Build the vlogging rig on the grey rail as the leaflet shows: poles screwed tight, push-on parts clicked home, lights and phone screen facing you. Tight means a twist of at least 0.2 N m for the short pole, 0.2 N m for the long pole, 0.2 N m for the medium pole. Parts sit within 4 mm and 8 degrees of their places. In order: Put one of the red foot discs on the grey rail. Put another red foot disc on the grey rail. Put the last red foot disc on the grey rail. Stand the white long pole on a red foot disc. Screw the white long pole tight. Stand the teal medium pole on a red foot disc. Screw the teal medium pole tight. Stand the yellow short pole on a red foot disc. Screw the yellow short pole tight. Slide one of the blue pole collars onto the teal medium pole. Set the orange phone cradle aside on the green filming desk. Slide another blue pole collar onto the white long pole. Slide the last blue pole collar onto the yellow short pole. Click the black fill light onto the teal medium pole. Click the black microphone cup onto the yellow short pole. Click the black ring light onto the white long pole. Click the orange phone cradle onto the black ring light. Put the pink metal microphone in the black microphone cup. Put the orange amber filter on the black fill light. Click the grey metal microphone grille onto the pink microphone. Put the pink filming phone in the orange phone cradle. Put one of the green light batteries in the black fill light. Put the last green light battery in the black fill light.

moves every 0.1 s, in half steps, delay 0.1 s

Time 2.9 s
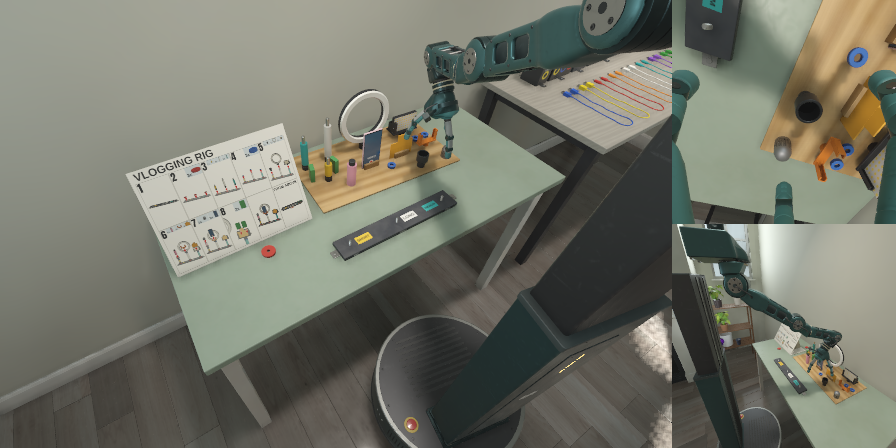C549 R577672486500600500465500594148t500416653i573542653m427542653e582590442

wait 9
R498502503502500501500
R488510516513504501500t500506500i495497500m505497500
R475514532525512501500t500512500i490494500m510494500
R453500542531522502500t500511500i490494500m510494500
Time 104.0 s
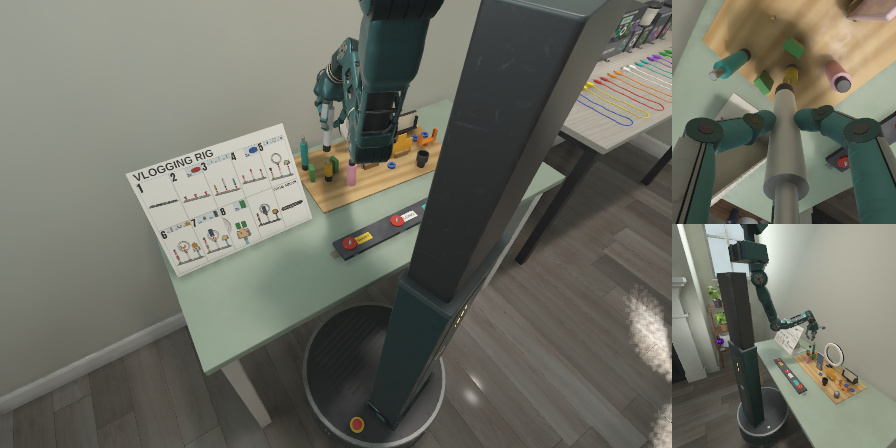C549 R494655479492600499566505425019t500483651i516509651m485509651e518617403

R511544450500504488500
R509540469500504493500
R504524483500502496500
hold
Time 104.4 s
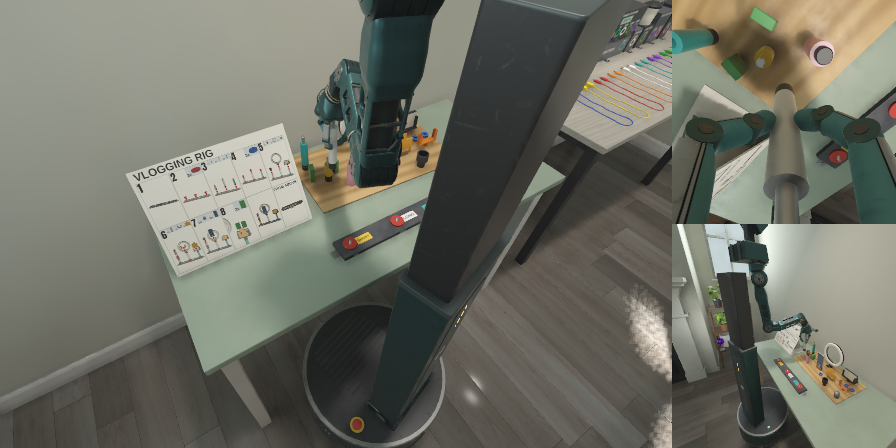C549 R497663467499600500563501423019t500483651i516509651m485509651e519620389

hold
hold
B496500497
R500500500 B483500490
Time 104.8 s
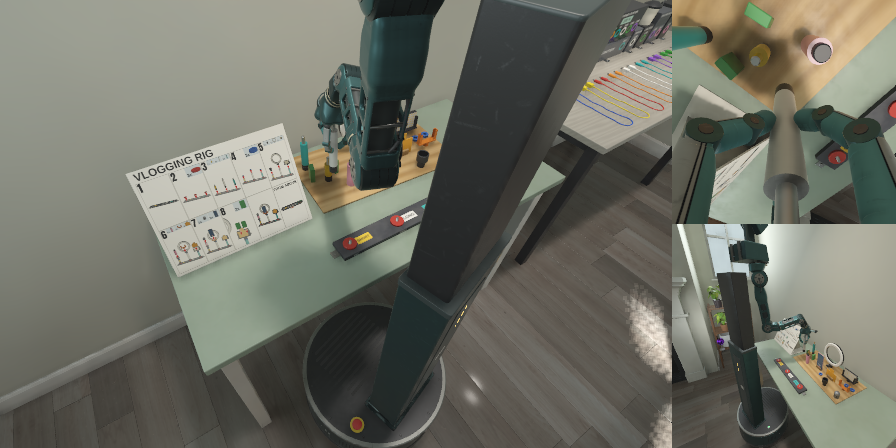C549 R497664466500600500563500422019t500483651i516509651m485509651e519620389

B468501480
B457501473
R512494492 B455501473
B461501477
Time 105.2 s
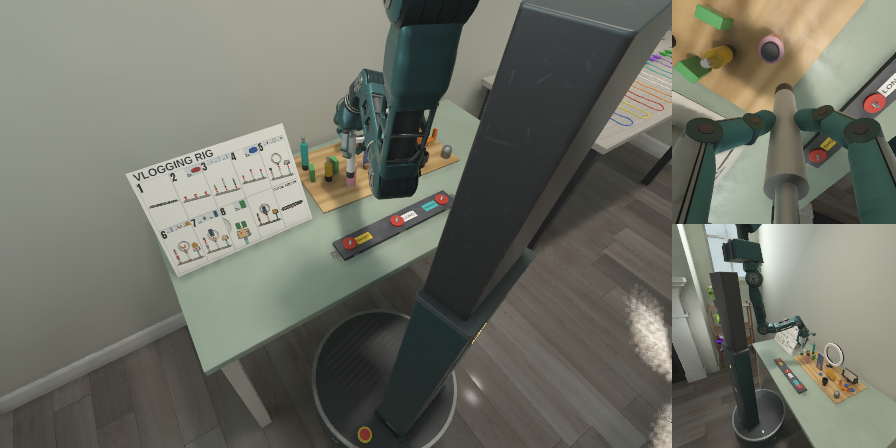C549 R513665459500600500558500419019t500483651i516509651m485509651e529620381

B476500485
R488504507 B489500496
B490500503
B478500505
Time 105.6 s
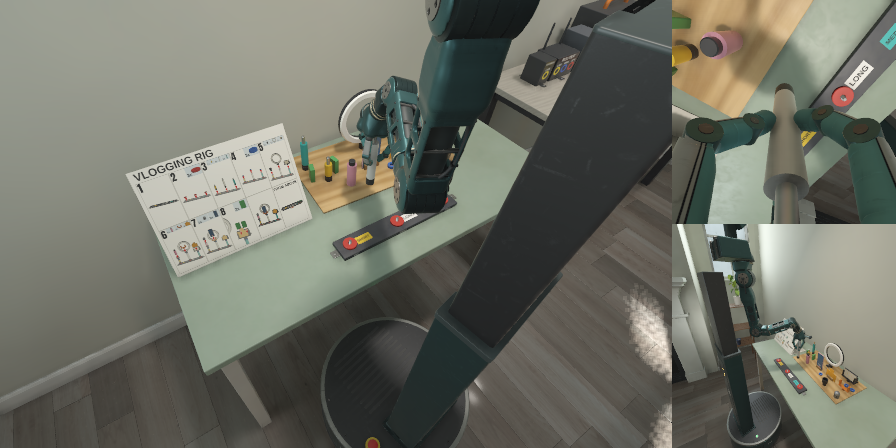C549 R525664452500600500555500417019t500483651i516509651m485509651e538620373

B462500508
B450500509
B443499511
B440499512
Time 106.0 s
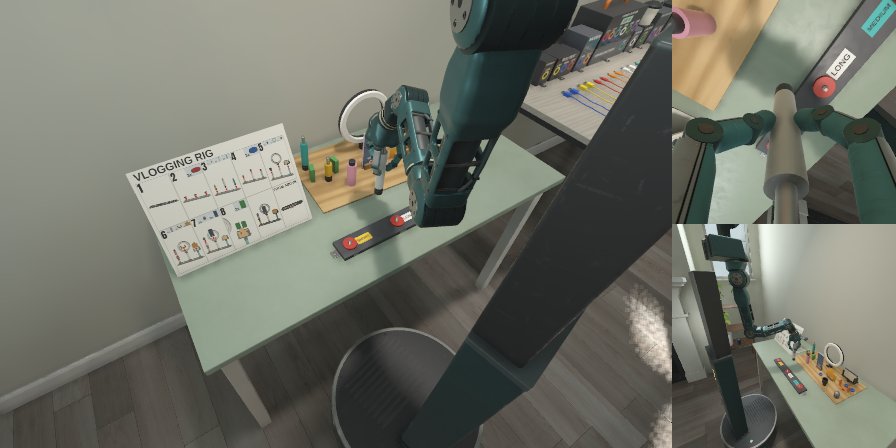C549 R533665440501600500557499418019t500483651i516509651m485509651e548620362

B441499510
B447500508
R494504509500500500500 B457500507
B468500507
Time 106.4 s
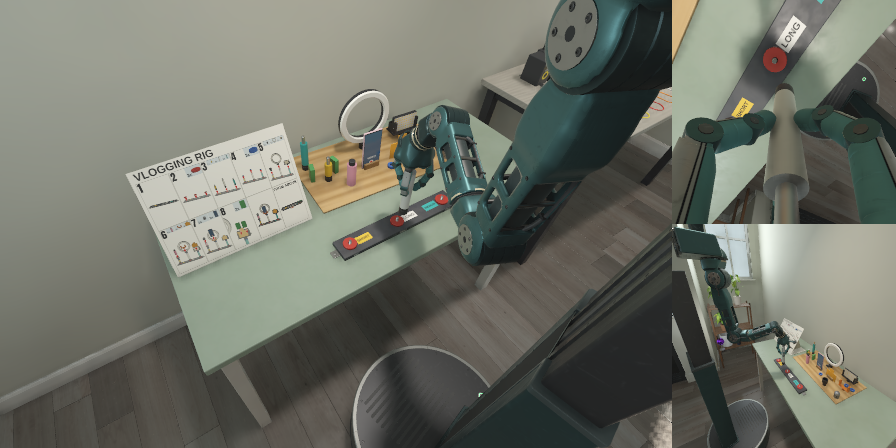C549 R548664420500600500560500420019t500483651i516509651m485509651e565620344

B481500505
hold
hold
hold
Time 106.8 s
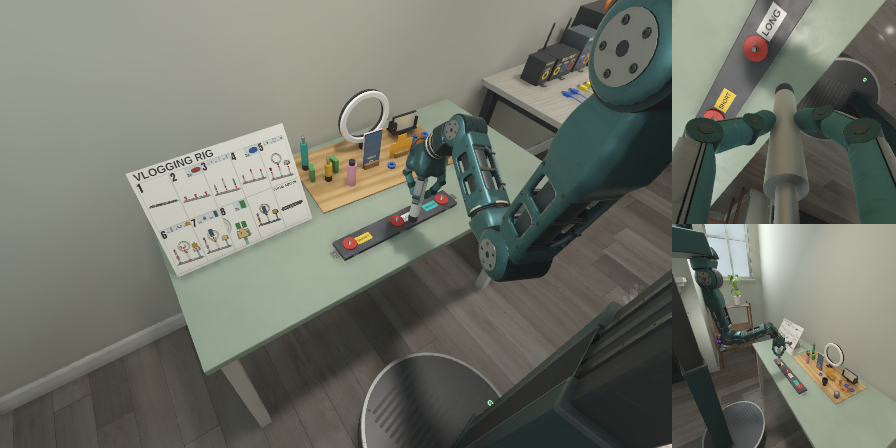C549 R553664414499600501561501420019t500483651i516509651m485509651e571620336

hold
hold
Ri470482478
hold
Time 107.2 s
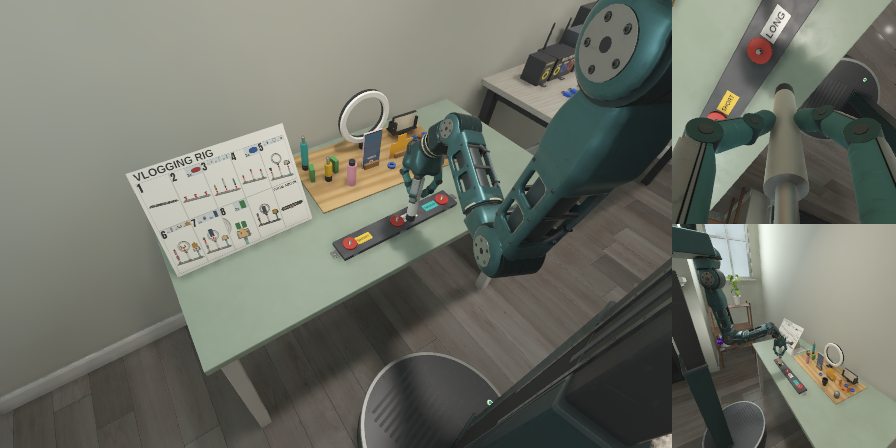C549 R552665416500600500561500420019t500483651i516509651m485509651e571620337

hold
hold
hold
R494506516
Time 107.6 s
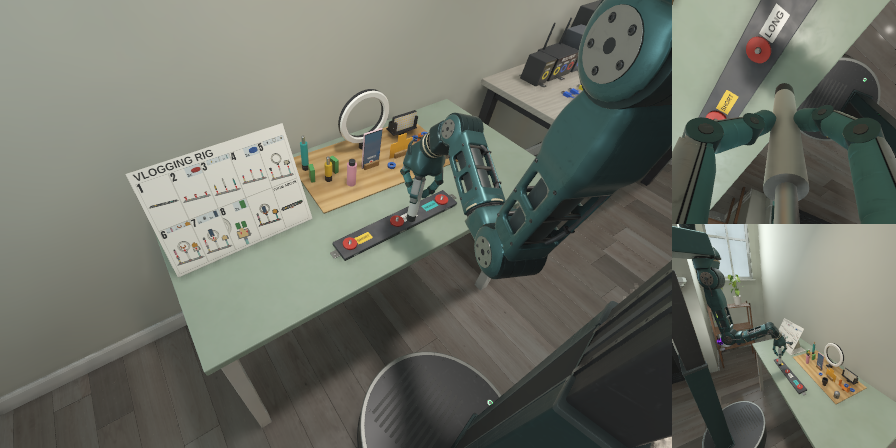C549 R552665416500600500561500420019t500483651i516509651m485509651e571620337

R486512533500498500500
R481520550500496500500
R476528560
R478532553499498498500
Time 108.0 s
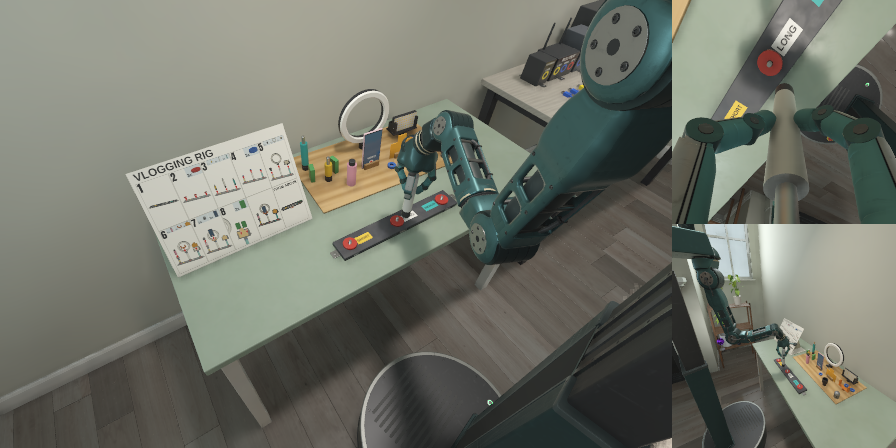C549 R548668424500600500562500421019t500483651i516509651m485509651e570619343

R484530537
R492528517
R498526501
R501516497
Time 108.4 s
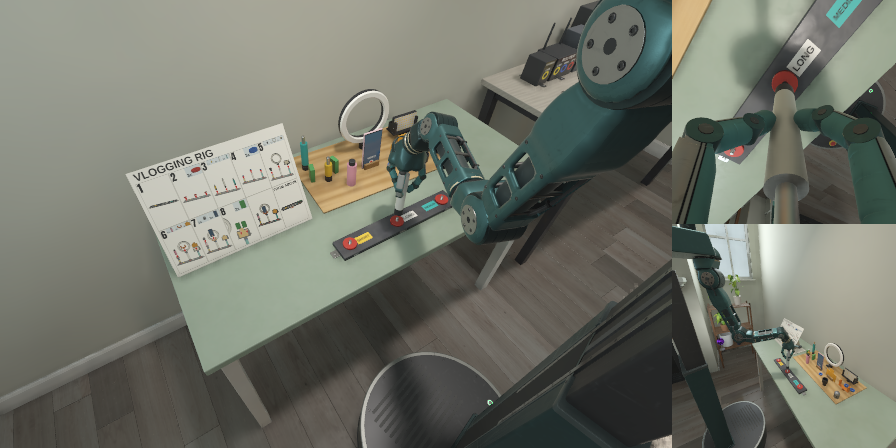C549 R546675431501600499562499422019t500483651i516509651m485509651e568617352

hold
hold
R500506500503498501500
R500514500
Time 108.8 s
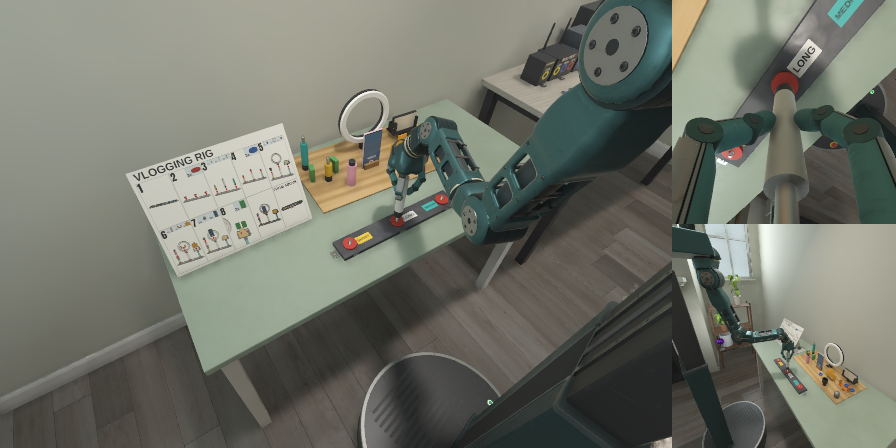C549 R545677430501600500563500422019t500483651i516509651m485509651e568617352

R502516499
R500514500
R500514500
R500512500
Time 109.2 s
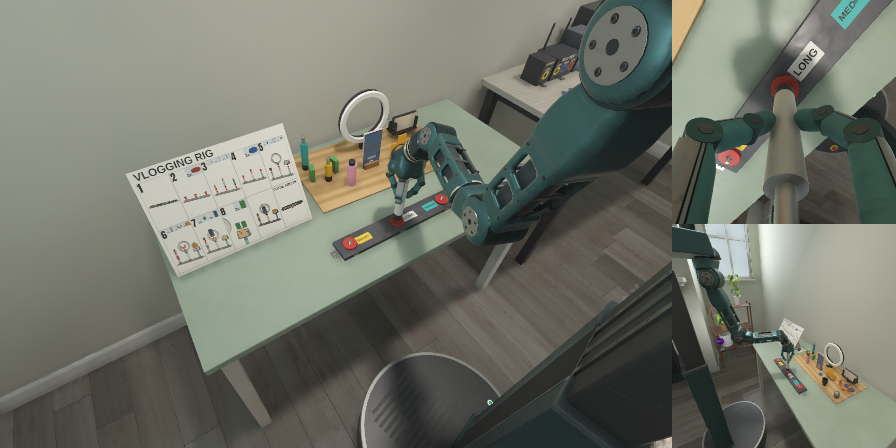C549 R546680430501600501563500422019t500483651i516509651m485509651e568617351

R500506500
hold
hold
R499504503500530500500t500512494i483490490m516491491
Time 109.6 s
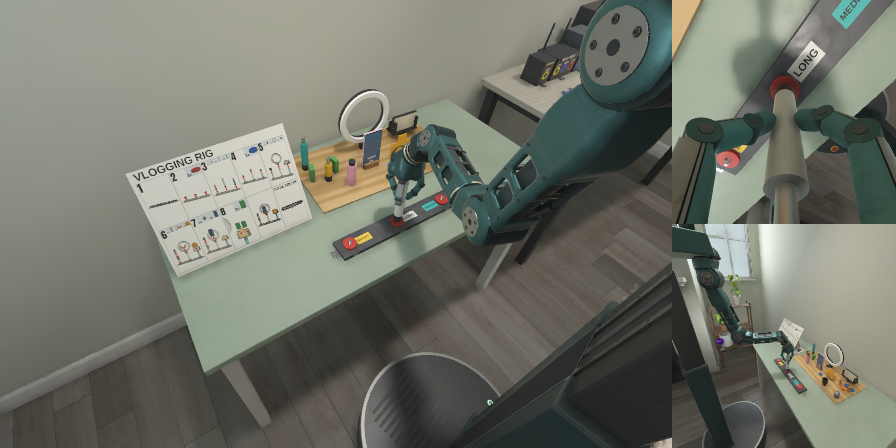C549 R546681430501600501563500422019t500483651i516509651m485509651e568617351

R499504503500554500500t500499500i499500500m501500500
R498502501500540500500i501500500m499500500
R498504501500516500500t500499500i501501500m499501500
Rt500498500i501501500m499501500
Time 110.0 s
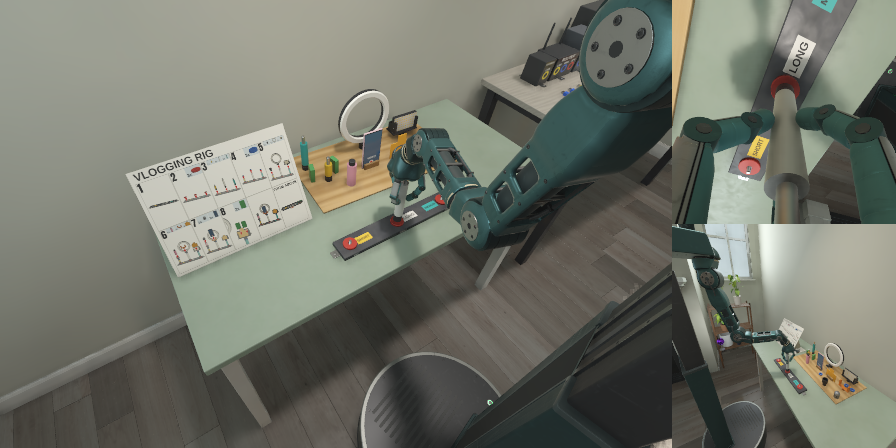C549 R546681430501600501541500409023t500482652i518510652m483510652e567617350

Rt500497500i501501500m498501500
R500500500t500492500i505503500m494503500
Ri506504500m494504500
Ri504502500
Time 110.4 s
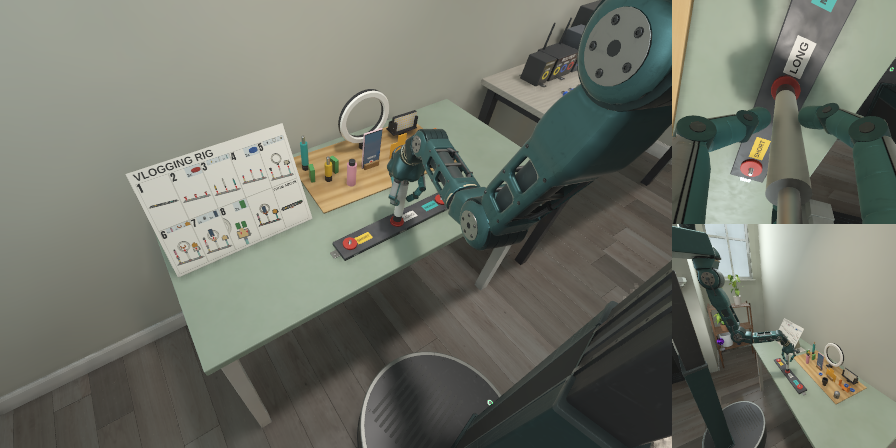C549 R546682430501600500540500408032t500476652i521512652m479512652e567617350

Rt500498500
R500494500t500499500
R502488499t500499501
R503488498499474503500
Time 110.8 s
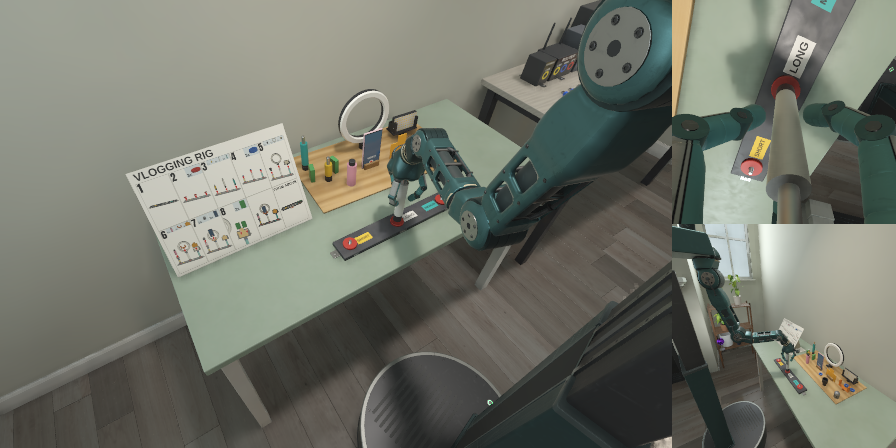C549 R546681430501600501540500408039t500473652i524514652m476514652e567617350

R503494498498436501500
R501498502500412500500
R499500503500402500500
R501500504501398502500
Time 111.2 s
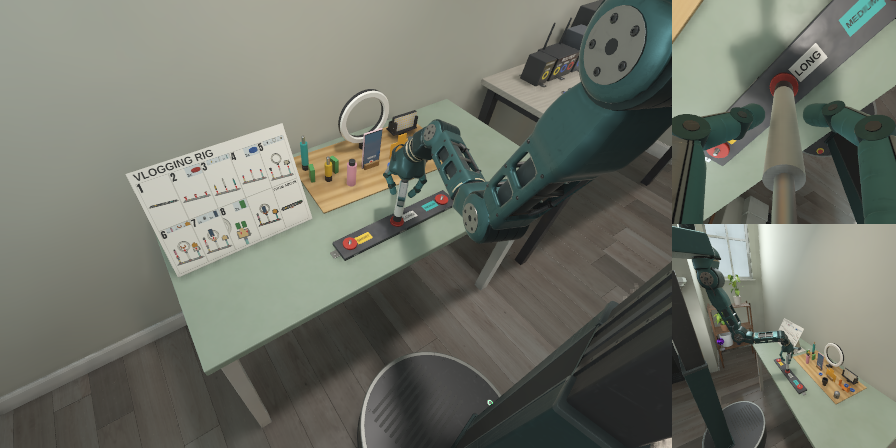C549 R546680430500600500579500439039t500472653i524514652m475514652e568616353

R499500503501396502500
R501500502500396500500
R501498502500396500500
R500498500500396500500
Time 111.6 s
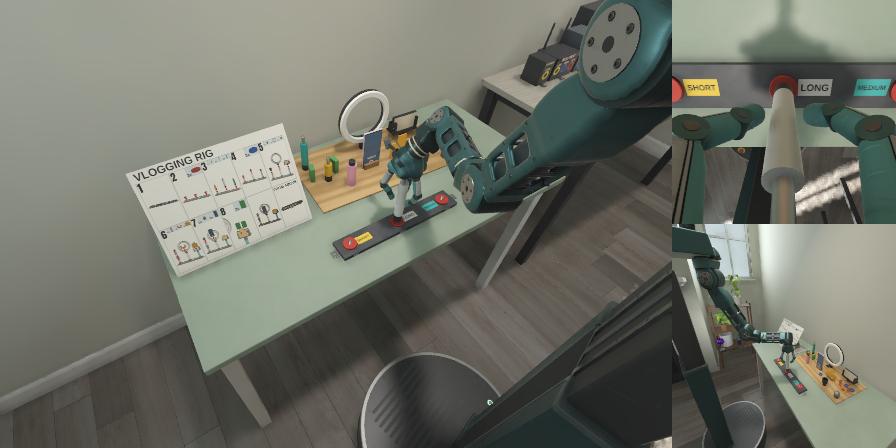C549 R546680430500600501599500512039t500472653i524514652m475514652e569612365

R498500501499396498500
R498500501499398498500
R498498501498398501500
R500500500498396501500
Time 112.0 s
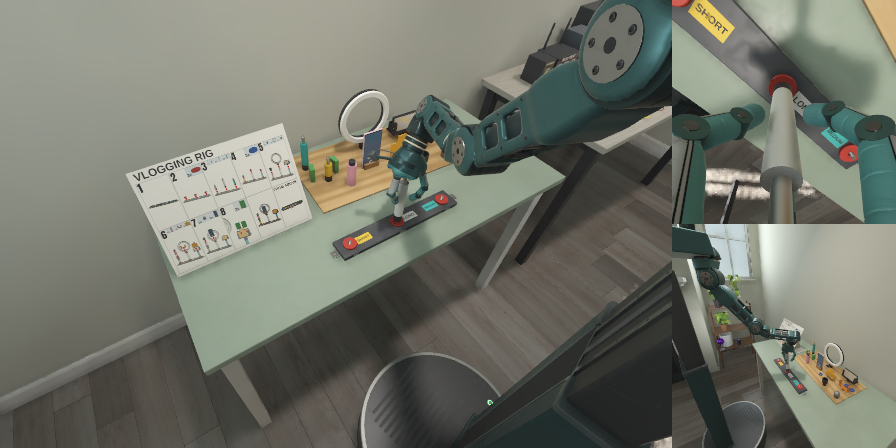C549 R546680430500600500562500579039t500472653i524514652m475514652e566602380

R500500500500396500500
R499498498499398498500
R499498498499398498500
R497500499500396500500
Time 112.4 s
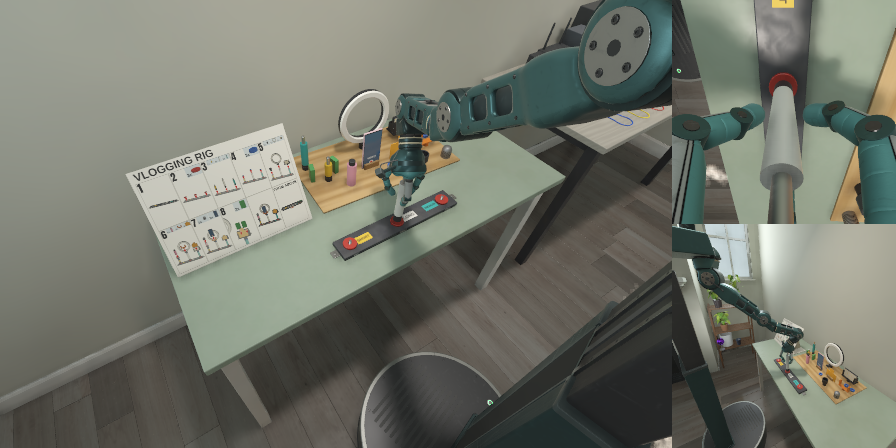C549 R546680431500600500488500599039t500472653i524514652m475514652e558591391

R499500498500396500500
R499500498500396500500
R499500498500398500500
R499500498502398499500
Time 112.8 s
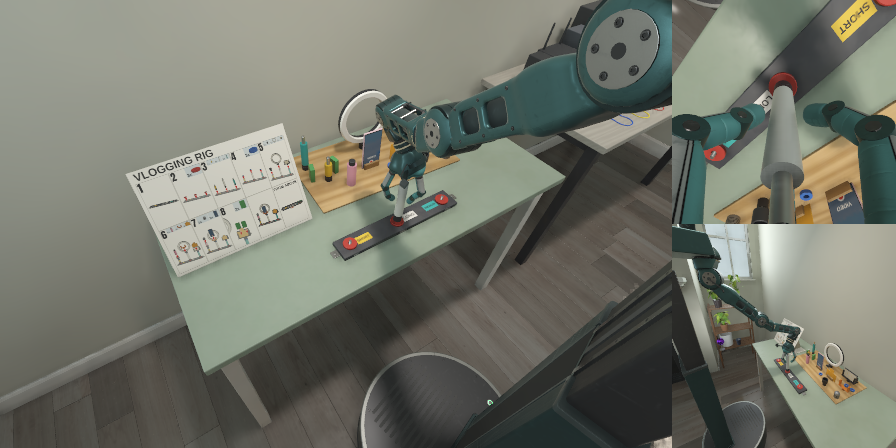C549 R546680431500600499421500561039t500472653i524514652m475514652e553595386

R501500497502398499500
R501500497500398500500
R500500500500396500500
R502502499502396499500
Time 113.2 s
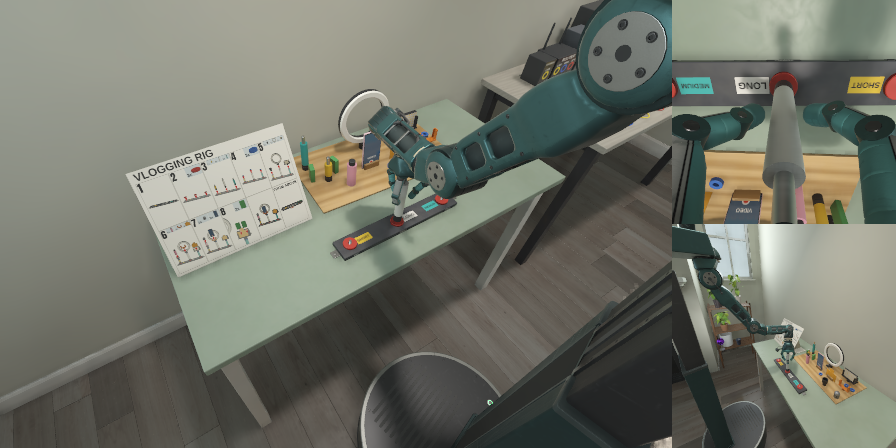C549 R546680430500600500401500488039t500472653i524514652m475514652e554606371

R501502497502398499500
R501500497500398500500t500505500i496498500m504498500
R502500499500398500500t500511500i491495500m508495500
R502500499500398500500t500511500i490494500m510494500
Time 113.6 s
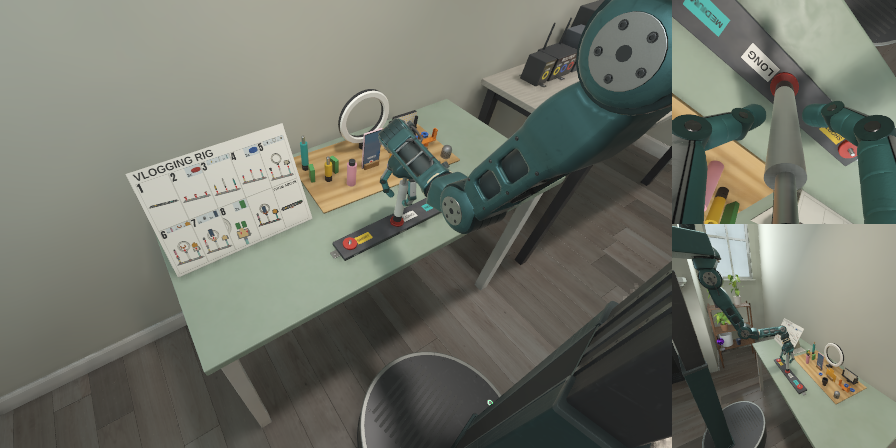C549 R546680430500600500438500421035t500475653i522513652m477513652e560614358

R500500500500400500500t500506500i496498500m505497500
R501500502501416502500t500500499m504498500
R501500502503456501500t500509496i490494495m508496496
R500502500502502499500t500517492i479488488m518490489
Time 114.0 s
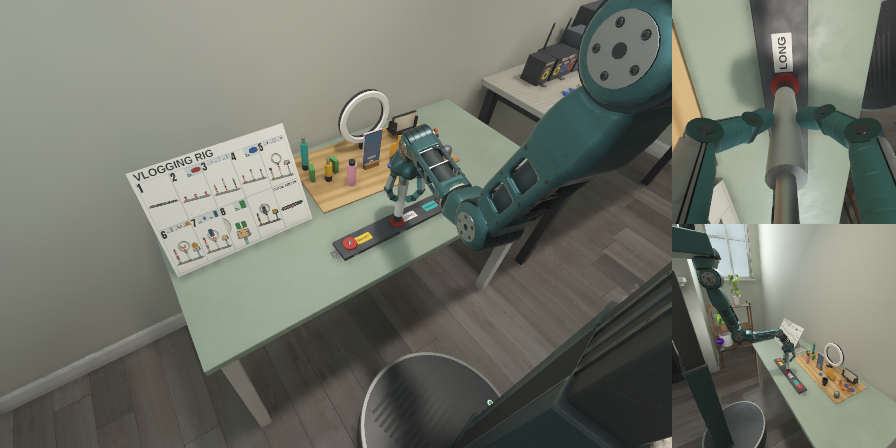C549 R546680430500600500499500400023t500481653i518511653m483510653e565617350

R499502498500552500500t500518492i477487487m521488487
R501500497498586501500t500516492
R499500498498600501500t500518491i476486485m522488486
R499500498500604500500t500520489i474485483m524486484
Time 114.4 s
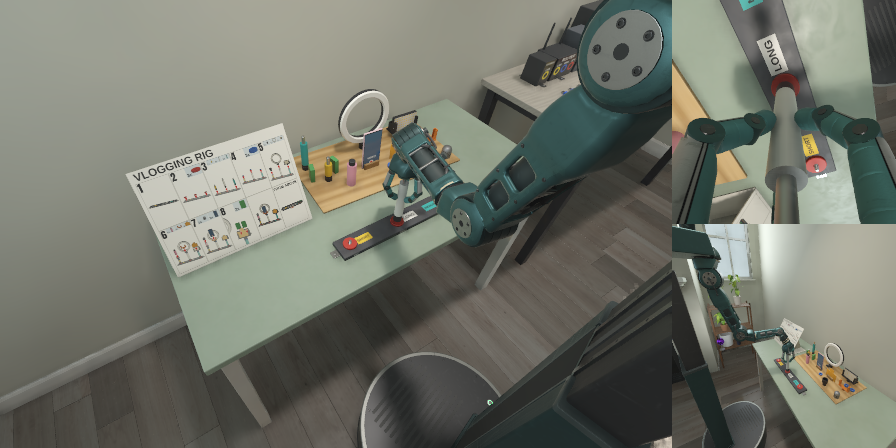C549 R546680430500600500458500409019t500484652i517510652m484509652e563616352

R499500498499606498500t500522487i471484480m527485481
R497500499499606498500
R497500499499606498500
R497500499500604500500
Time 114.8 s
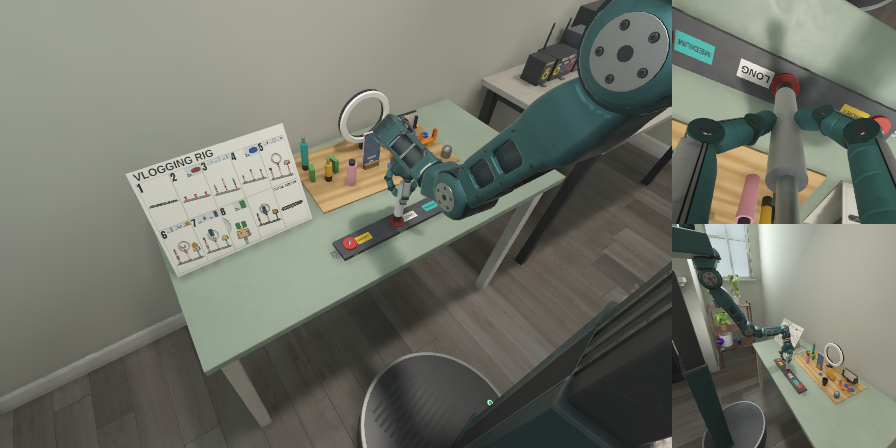C549 R546680430500600500406500466019t500484652i517510652m484509652e557611363

R496500501500604500500
R497500502498606501500
R497500502498606501500
R497500502499604498500
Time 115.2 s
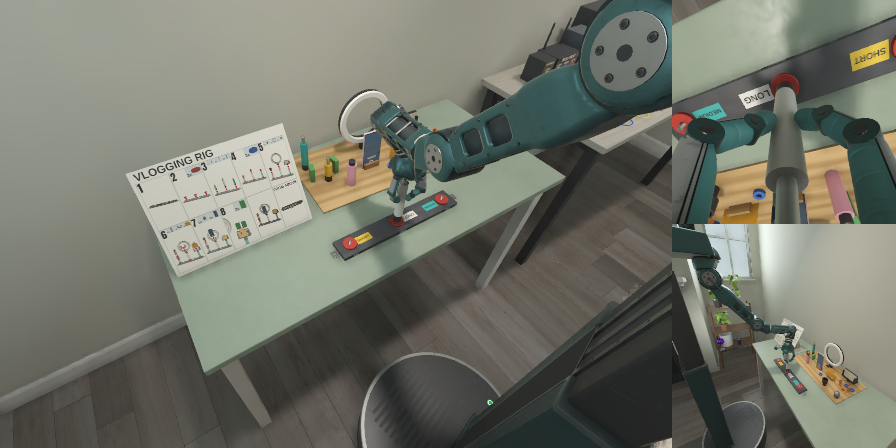C549 R546680430500600500410500543019t500484652i516510652m484509651e553602378

R495500503499604498500
R498500504498604501500
R498498504499604503500
R498500504501606502500
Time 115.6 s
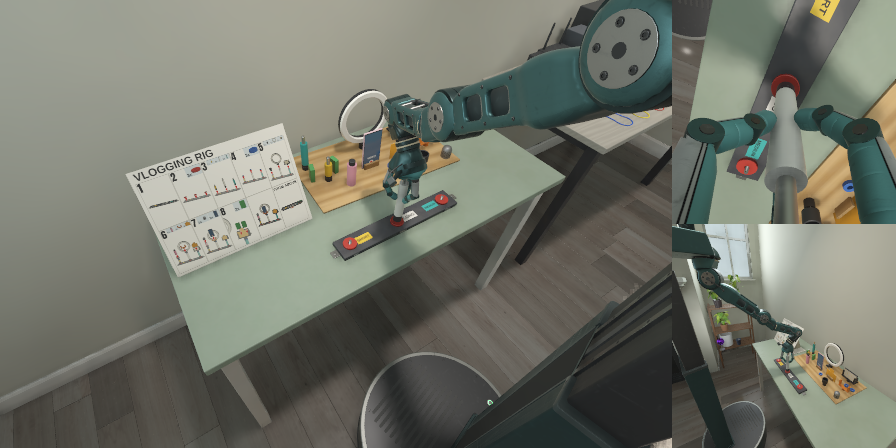C549 R546680430500600499475501597019t500484652i516509652m484509651e556590392

R499500506500606500500
R499500506500604500500
R499500506501604502500
R499500506501604502500
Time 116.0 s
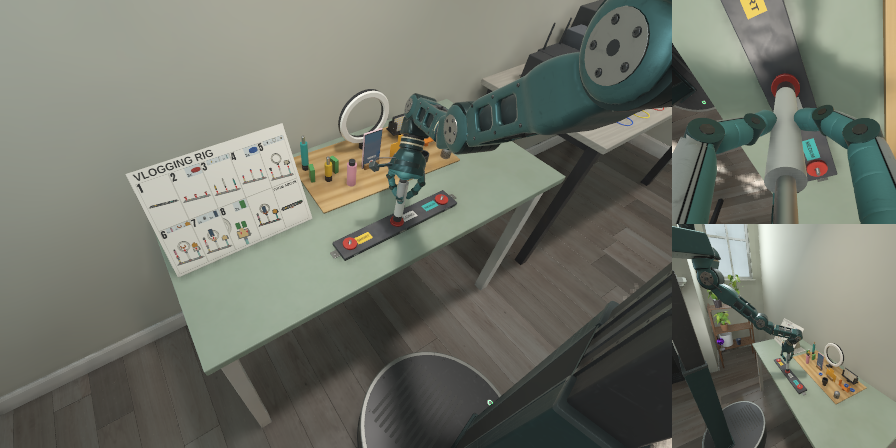C549 R546680430500600499542501591019t500484652i516509652m484509651e562596388

R501500504501606502500
R501500504502606499500
R501500504502604499500
R502500503501604502500
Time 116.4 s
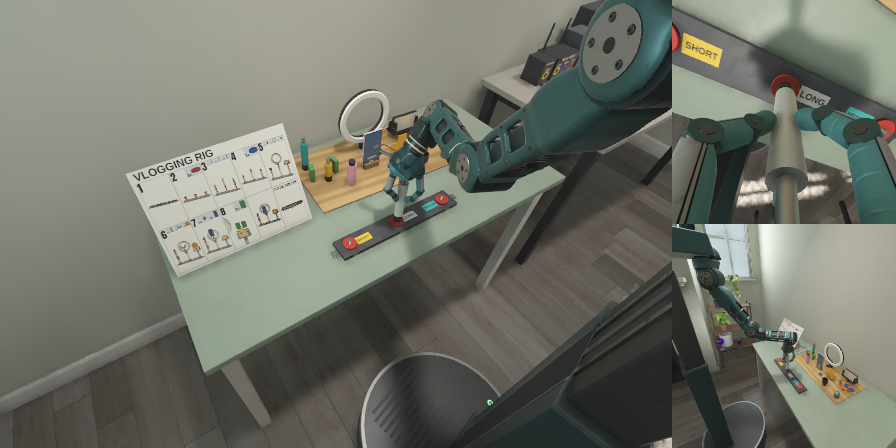C549 R546680430500600499594500535019t500484652i516509652m484509652e568607374

R502500503501606502500
R502500503502606499500
R504500502502604499500
R503500501502602499500t500515493i480489489m518490490
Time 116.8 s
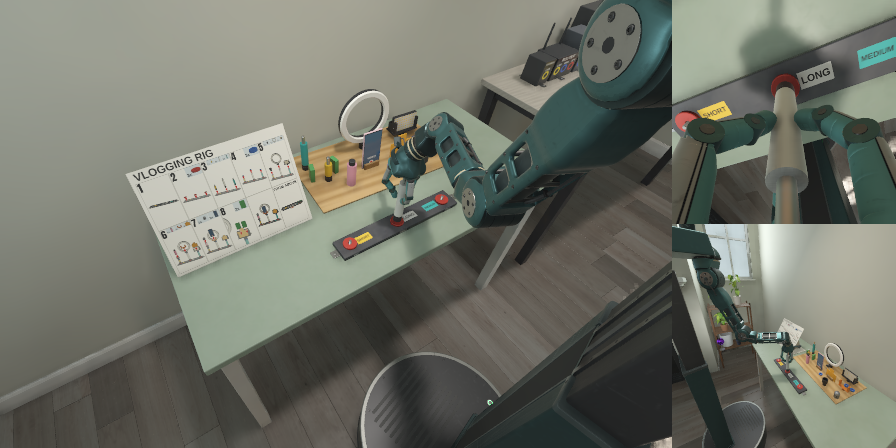C549 R546680430500600500590500457019t500484652i516509652m484509652e569614359

R503500501502598499500t500504498i495497498m505497498
R503500501503590501500t500499500i501500500m499500500
R501500502503554501500t500499500i501501500
R500500500500520500500t500499500i501501500m499501500
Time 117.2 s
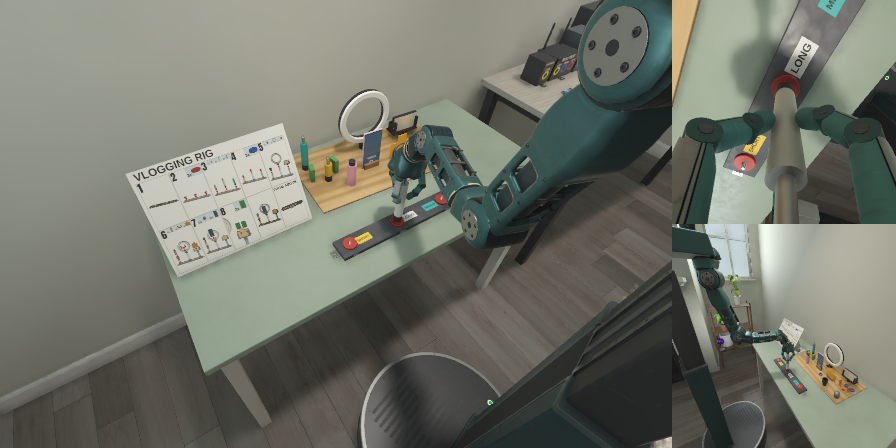C549 R546680430500600501544501410023t500482652i518510653m482510652e568617350

Rt500498499i502501499m499501499
Rt500492500i505503500m494503500
Rt500490500i505503500m493504500
R500500500t500493500m495503500
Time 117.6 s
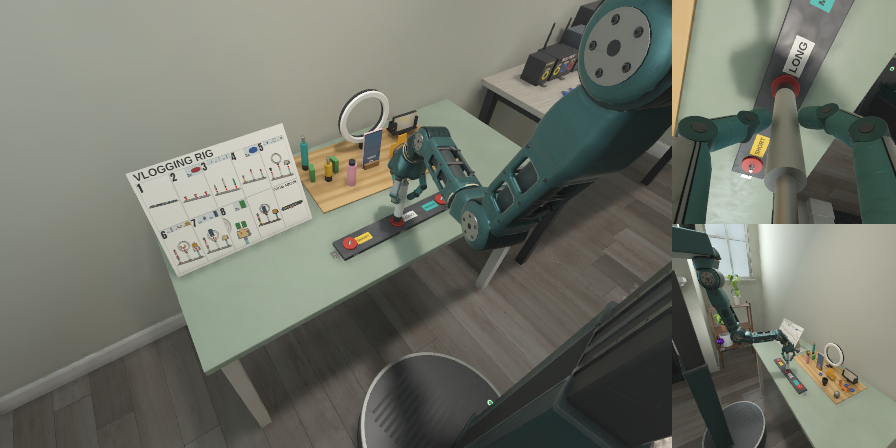C549 R546680430500600501540501408031t500477652i521512652m479512652e567617350

R500500500500478500500t500498500i502501500m498501500
R502500499500440500500
R502500499500414500500
R500500500500402500500
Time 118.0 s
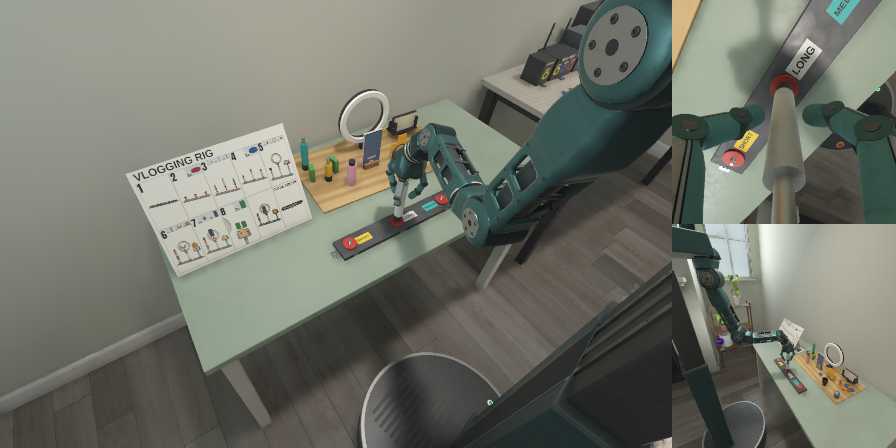C549 R546680430500600500565500424039t500473652i524514652m476514652e568617351

R499500503500398500500
R499500503500396500500
R499500503500396500500
R501498502498396501500
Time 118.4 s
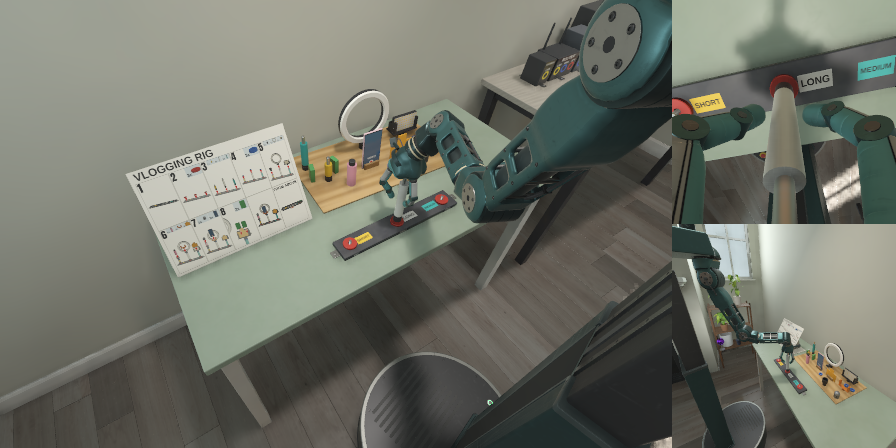C549 R546680430500600500600500491039t500473652i524514652m476514652e569614361

R501498502498396501500
R501500502500398500500
R498500501500396500500
R497498499500396500500
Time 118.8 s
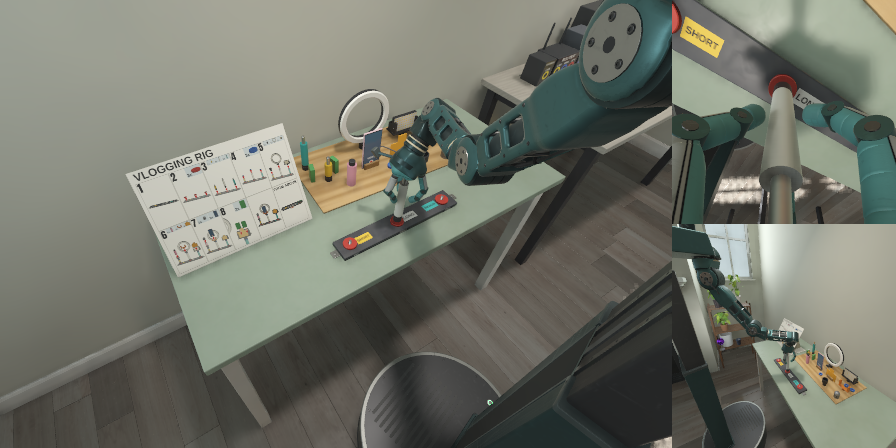C549 R546680430500600500577500564039t500473652i524514652m476514652e567605377

R497498499500398500500
R500498500499398498500
R500498500499398498500
R497500499500396500500
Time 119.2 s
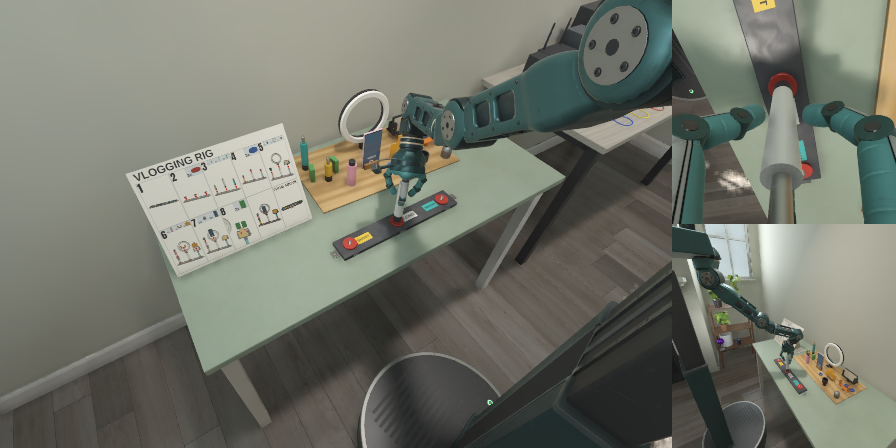C549 R546680431500600500509500600039t500473652i524514652m476514652e561594389

R499500498500396500500
R499500498499398498500
R499500498499398498500
R499498498500396500500
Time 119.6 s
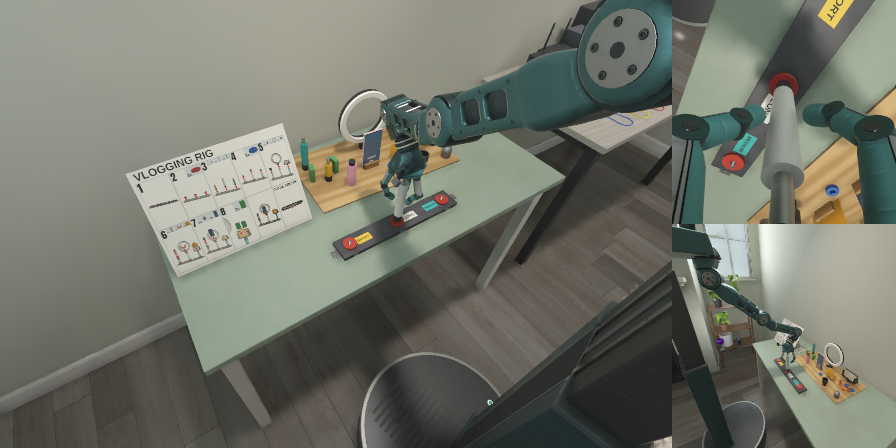C549 R546680431500600500436500577039t500473652i524514652m476514652e553592389

R501500497500398500500
R502500499502398499500
R500500500502396499500
R499500498500396500500
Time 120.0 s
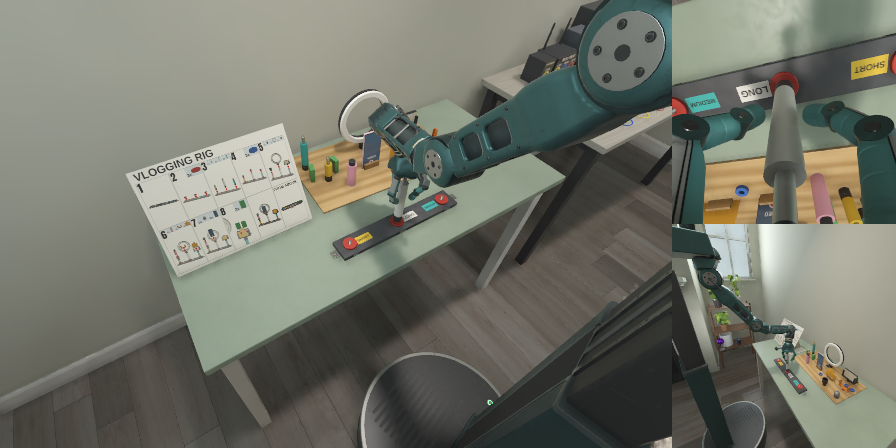C549 R546680431500600500400500510039t500473652i524514652m476514652e553604375

R501500497500398500500
R501500497500398500500
R501500497500398500500t500503500i496498500m503498500
R502502499500398500500t500509500i491495500m508495500
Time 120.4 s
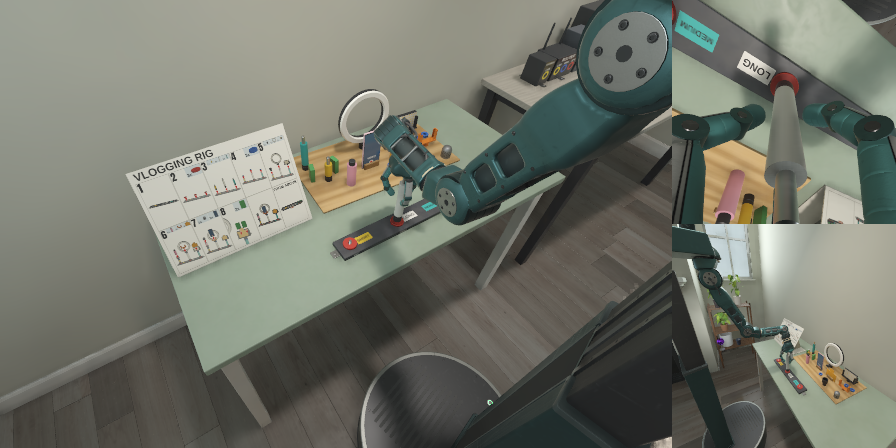C549 R546680430500600500423500436038t500473652i524514652m476514652e558612361

R500502500501398502500t500511500i491495500m510494500
R500500500501400502500t500501500i497498499m503498499
R501498502503414501500t500507497i488493494m510494495
R501500502503452501500t500516492i478487486m519489488
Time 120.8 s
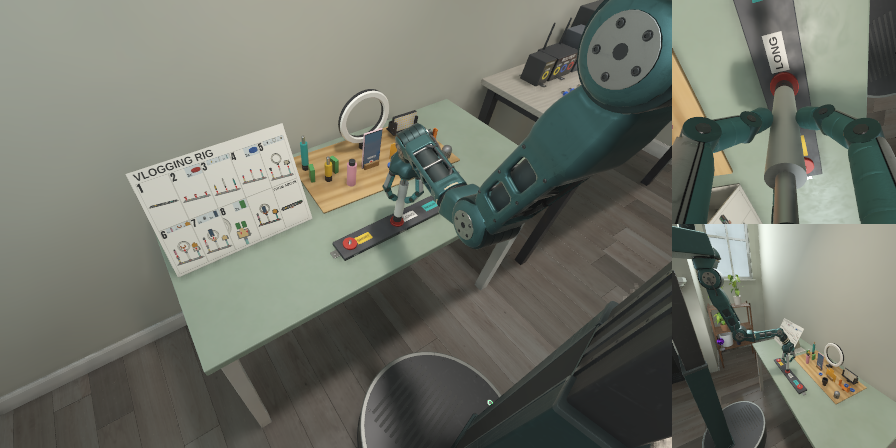C549 R546680430500600500487500401024t500479652i518510653m483510652e564617351

R501500502502496499500t500521488i472484480m525485482
R501500502499546498500t500519489
R501498502500584500500t500516492i477487485m521488487
R501498502500600500500t500512494i481489489m516491491
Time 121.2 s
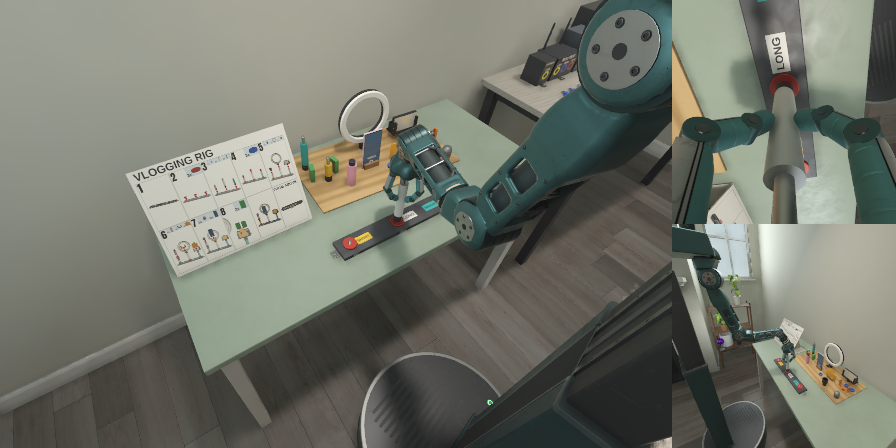C549 R546680430500600500477500403019t500482651i516509651m485509650e565617350

R501498502500604500500t500514493i479488487m519489489
R498498501500604500500t500517491i476486484m521488486
R498498501499604498500t500519490i473485482m524486484
R499498503499604498500
